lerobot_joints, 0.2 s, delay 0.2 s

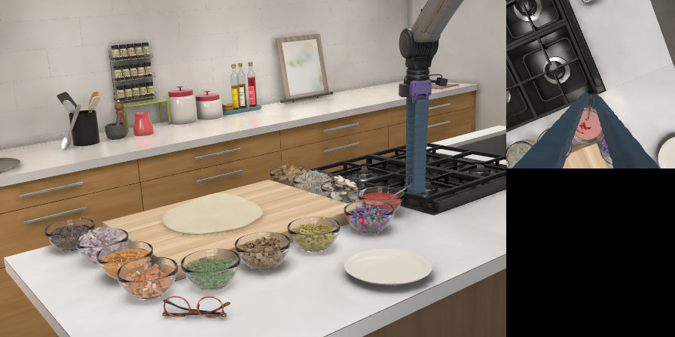R joints 24 44 82 2 54 -85, 772 -317 82, 2 2 -100, -87 50 -1, 5. Torso joints 228. Camera -401 1040 602, 81 -54 -25, -57 -82 -7
{"j1.pos": 23.9, "j2.pos": 43.5, "j3.pos": 82.1, "j4.pos": 1.7, "j5.pos": 53.7, "j6.pos": -85.0, "grip.pos": 3, "t1.pos": 228.1}

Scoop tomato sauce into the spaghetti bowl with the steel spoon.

{"j1.pos": 29.5, "j2.pos": 43.3, "j3.pos": 83.2, "j4.pos": 13.3, "j5.pos": 53.6, "j6.pos": -97.5, "grip.pos": 0, "t1.pos": 228.1}
